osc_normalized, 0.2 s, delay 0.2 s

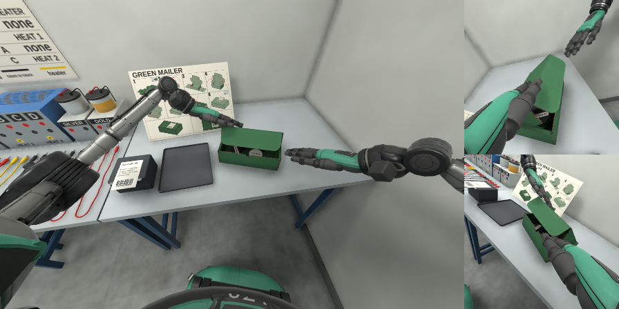R 393 -167 126, -14 25 -96, 80 60 4, 30, tips 55 104 74, 27 144 97, 4 153 102, -18 145 97, -40 123 85. L 533 132 126, -32 -23 -92, -50 86 -5, 31, tips 56 -104 74, 27 -145 96, 4 -155 100, -17 -144 98, -40 -123 85. Base. Head 8 42. Camera 130 11 508, 66 10 -75, 14 -99 -2

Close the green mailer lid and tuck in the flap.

[0.010, 0.305, -0.050, 0.060, -0.082, -0.008, 0.39, 0.000, 0.000, 0.000, 0.000, 0.000, 0.000, 0.000, 0.000, 0.000, 0.000, 0.000, 0.000, 0.000, 0.000, 0.000, 0.000, 0.000, 0.000, 0.000, 0.000, 0.000, 0.36, 0.000, 0.000, 0.000, 0.000, 0.000, 0.000, 0.000, 0.000, 0.000, 0.000, 0.000, 0.000, 0.000, 0.000, 0.000, 0.000, 0.000, 0.000, 0.000, 0.000]
